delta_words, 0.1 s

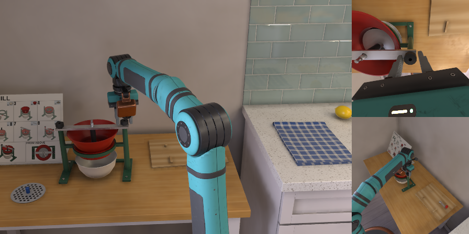R -204 670 1340, 0 100 0, 96 0 27, 40. Camera 902, 0 44 90, 100 0 0

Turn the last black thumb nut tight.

R near 1 ccw 1
